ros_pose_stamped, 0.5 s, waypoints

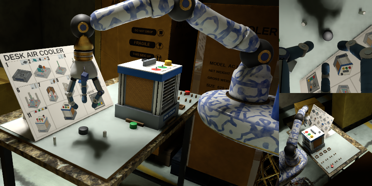R 516 413 126, -2 -1 -100, 97 26 -2, 53, tips 0 -34 147, 30 17 147, -30 17 147. Base. Camera -36 998 437, 48 -82 -32, -85 -52 6
pose: {position: {x: 0.5164, y: 0.4127, z: 0.1258}, orientation: {x: -0.609, y: -0.793, z: 0.008, w: 0.003}}
gripper: {position: 0.0528}
thumb: {thumb_x: 0.0000, thumb_y: -0.0340, thumb_z: 0.1466}
index: {index_x: 0.0299, index_y: 0.0172, index_z: 0.1468}
middle: {middle_x: -0.0300, middle_y: 0.0175, middle_z: 0.1469}
base: {forward: 0.0000, left: 0.0000, turn_left: 0.000}

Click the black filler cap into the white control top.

pose: {position: {x: 0.5193, y: 0.4173, z: 0.0564}, orientation: {x: -0.604, y: -0.797, z: 0.004, w: 0.001}}
gripper: {position: 0.0527}
thumb: {thumb_x: 0.0000, thumb_y: -0.0344, thumb_z: 0.1468}
index: {index_x: 0.0297, index_y: 0.0172, index_z: 0.1469}
middle: {middle_x: -0.0299, middle_y: 0.0174, middle_z: 0.1470}
base: {forward: 0.0001, left: 0.0000, turn_left: 0.000}
